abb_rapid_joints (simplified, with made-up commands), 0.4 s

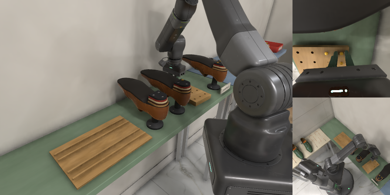R joints 59 57 81 0 42 -111, 279 -494 39, 0 0 -100, 78 -62 0, 22. Torso joints 508. Camera 305 464 519, 10 -86 -50, -99 -12 0
MoveAbsJ [59.2,56.8,81.4,0.4,41.9,-111.0], v10, fine, tool0;
g_MoveTo 22.2;
Set_torso [507.9];

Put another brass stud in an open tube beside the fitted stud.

MoveAbsJ [59.2,57.0,81.1,0.4,42.0,-111.0], v10, fine, tool0;
g_MoveTo 0.3;
